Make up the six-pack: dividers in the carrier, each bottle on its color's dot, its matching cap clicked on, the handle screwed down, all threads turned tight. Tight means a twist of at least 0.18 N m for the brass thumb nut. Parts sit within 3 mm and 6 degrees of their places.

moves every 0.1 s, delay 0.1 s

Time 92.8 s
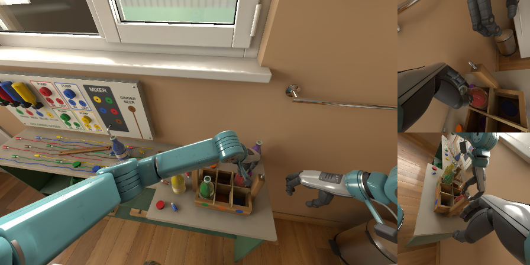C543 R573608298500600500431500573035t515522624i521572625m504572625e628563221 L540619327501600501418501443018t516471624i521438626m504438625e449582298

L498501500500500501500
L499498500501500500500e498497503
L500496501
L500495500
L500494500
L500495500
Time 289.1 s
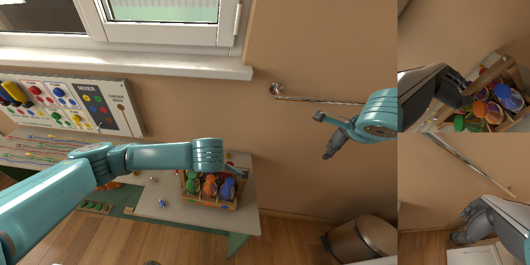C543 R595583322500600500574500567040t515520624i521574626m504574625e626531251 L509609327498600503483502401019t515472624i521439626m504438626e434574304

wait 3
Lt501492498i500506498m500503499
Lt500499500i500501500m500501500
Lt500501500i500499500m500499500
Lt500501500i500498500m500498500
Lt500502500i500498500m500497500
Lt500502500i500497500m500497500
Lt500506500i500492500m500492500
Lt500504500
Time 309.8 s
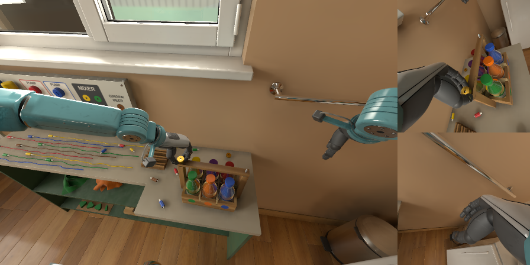C543 R595583322500600500574500567040t515520624i521574626m504574625e626531251 L481606331499600500412499452018t516469624i521436625m503436625e395531301

L500500501500530500500i499513496e502505502
L500500501500532500500t499483494i499511496m501505498
L500500501500536500500t499484495m501504499
L500500500500539500500t498485495i500510497
L500500500500546500500
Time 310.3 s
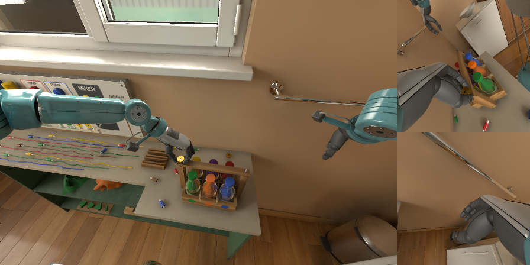C543 R595583322500600500574500567040t515520624i521574626m504574625e626531251 L480606331500600500400500507018t517469624i521436625m504437625e397534303

L500500500500553500500i499510497e535515518
L500500500500558500500
L500500500500559501500
L501500501500559501500e556503516
L501499500500558501500
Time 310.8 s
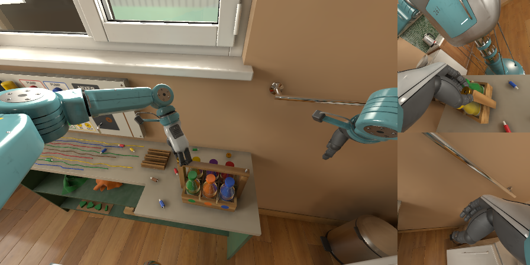C543 R595583322500600500574500567040t515520624i521574626m504574625e626531251 L480606331501600501448500585018t516469624i522436625m504436625e415542311

L501499500500548501500
L501499500500535501500
L500499500500520501500
hold
hold
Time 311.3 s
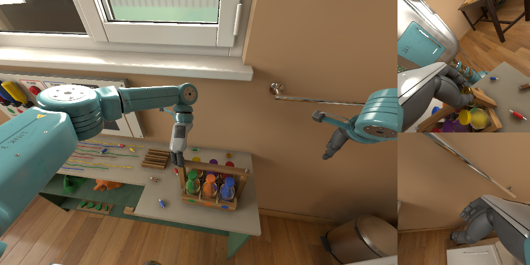C543 R595583322500600500574500567040t515520624i521574626m504574625e626531251 L480606332501600500509500600018t516469624i522436625m504436625e433542314

L501499499500499501500t498487496i499508497m501504498
L501500499500496501500t499495498i500504499m500502499e499497500
L500500499500489500500t500501500i500499500m500499500e493497500
L500500499500482500500t500501500i500499500
L500500499500471500500t500501500i500498500m500498500
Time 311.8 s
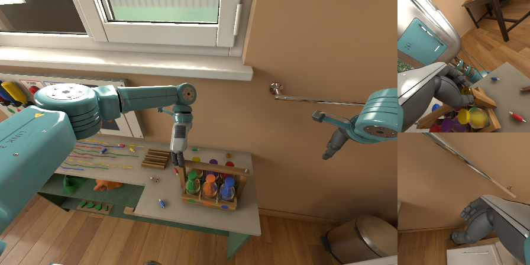C543 R595583322500600500574500567040t515520624i521574626m504574625e626532251 L480606332500600500498500600021t516471624i522435625m504436625e432542314

L500500499500460500500t500501500i500498500m500497500
L499500499500451500500t501503500i500496500m500495500e455498491
L499500499500446500500i500497500
L499500499500443500500
L500500499500443500500t499501500e452490480
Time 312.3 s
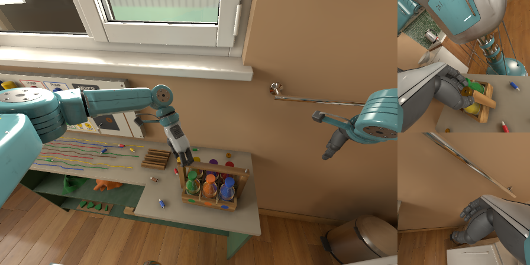C543 R595584322500600500574500567040t515520624i521574626m504574625e626532251 L480606331499600501428499569029t516475624i522431625m504431625e414542310

L500500499500447499500t499501500i499500500
L501500499500452499500e474475486
L501500499500458499500
L501499500500464499500
L501499500500469499500
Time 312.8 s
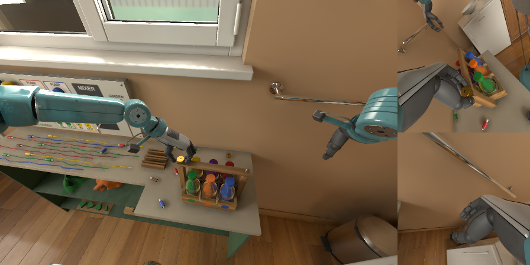C543 R595583322500600500574500567040t515520624i521574626m504574625e626531251 L480606331499600500401499490031t516476624i521431625m504430625e397532303

Re500500499 L500500499499471500500e496495497
L501500498499468500500e491517496
L501500500500463500500e490535496
L501500502501459500500e497538499
L500499504501453500500
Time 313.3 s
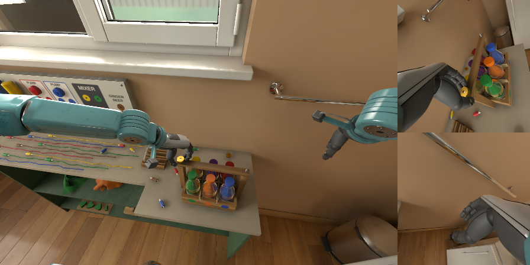C543 R595583322500600500574500567040t515520624i521574626m504574625e626532251 L481606330499600499423499437031t516476624i521431625m504430625e394534301

L501500502501447499500
L502500502501444499500
L501500502501444500500t500498500i500501500m500502500e546514521
L500500501500448501500t500495500i500504500m500505500
L500500500500455501500i500504500
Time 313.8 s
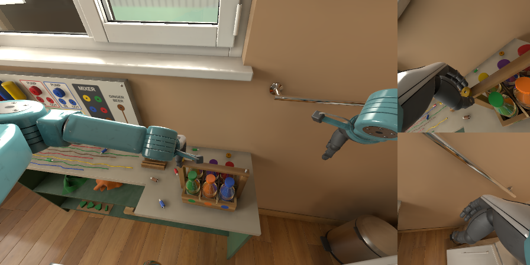C543 R595584322500600500574500567040t515520624i521574626m504574625e626532251 L481606332501600500505500400029t516475624i521431625m504431625e407546307

L501500500500466501500t499496500i500504500m500505500e533504510
L500500500500477501500t500498500i500501500m500501500e524493508
L500500500t501485495i500509497m500505498
L500500500500501500500t503470488i499518493m501510495
L500500500500514500500t504467485i499521492m501512495
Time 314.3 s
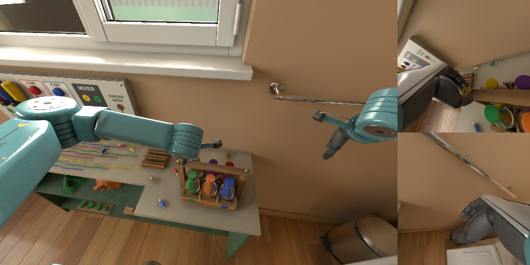C543 R595583322500600500574500567040t515520624i521574626m504574625e626532251 L481606331500600500547500412019t515469624i521436625m504435625e421547312

L499500500500525500500t503476490i499515494m501509496
L499500500500538500500t502478492i499513496m500508497
L499500500500550500500t501476491i499515495m500509497
L499500499500557500500t501474490
L499500499500558500500t501475490e456485478
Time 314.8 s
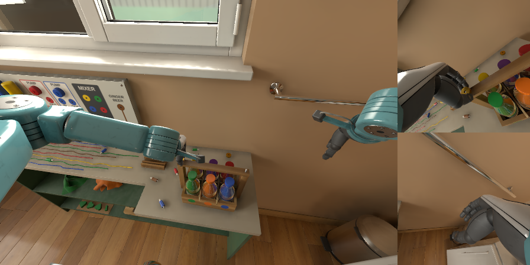C543 R595583322500600500574500567040t515520624i521574626m504574625e626532251 L481606331500600500488500401017t517468624i520437625m504436625e408544308

L499500499500554500500t500478492i500514495m501508497
L499500500500550500500t500481493i500513496m501507497
L499500500500546500500t499483494i500511496
L499500500500540499500m501506497
L499500500500536499500t499484495i499510497
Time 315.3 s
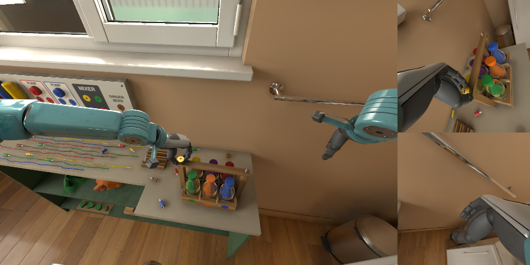C543 R595584322500600500574500567040t515520624i521574626m504574625e626532251 L481606331499600500415499447017t516468624i521437625m504436625e394537300

L499500501500534500500t500481493i499511496m500507497
L500500501500535500500t500478492i499514496m500508497e510501507
L500500501500536500500t500477491i500515495m500509497
L500500501500538500500t500475490i500516494
L500500501500544500500t500476491i499515495
